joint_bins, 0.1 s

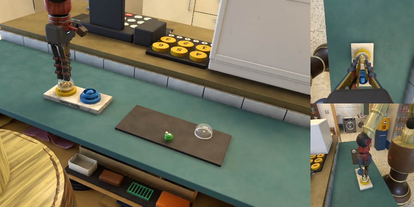R joints -25 26 32 85 0 37 -71, 574 249 94, 1 0 -100, 100 10 1, 13. Torso joints 243. Camera -111 -365 568, 78 31 -55, 42 -91 8

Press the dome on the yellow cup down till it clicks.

134 122 128 133 129 128 121 102 128
